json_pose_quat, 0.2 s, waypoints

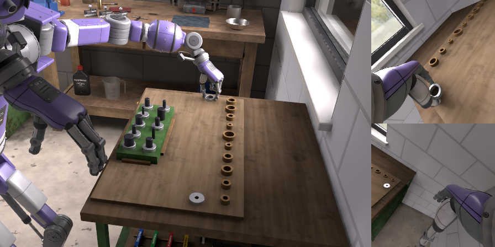R 457 -337 325, 0 0 -100, 100 0 0, 96, tips 15 -12 123, 21 106 124, 4 106 125, -13 107 122. L 569 534 27, 0 0 -100, -94 34 0, 21, tips 15 -21 124, 15 -71 125, 6 -44 70, -10 -40 61. Base. Camera 742 -783 690, -17 84 -51, 97 22 4
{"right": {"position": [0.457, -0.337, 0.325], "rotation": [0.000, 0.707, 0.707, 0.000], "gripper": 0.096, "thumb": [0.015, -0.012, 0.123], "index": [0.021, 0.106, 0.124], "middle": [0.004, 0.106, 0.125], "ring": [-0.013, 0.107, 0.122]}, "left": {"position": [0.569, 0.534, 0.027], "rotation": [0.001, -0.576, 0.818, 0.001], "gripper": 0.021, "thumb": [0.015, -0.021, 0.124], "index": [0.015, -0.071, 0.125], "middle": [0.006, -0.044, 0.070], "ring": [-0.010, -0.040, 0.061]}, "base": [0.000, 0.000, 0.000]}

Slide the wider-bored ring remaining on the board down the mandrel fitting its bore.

{"left": {"position": [0.568, 0.532, 0.034], "gripper": 0.006, "thumb": [0.016, -0.039, 0.120], "index": [0.017, -0.053, 0.121], "middle": [0.006, -0.044, 0.067], "ring": [-0.010, -0.040, 0.058]}}
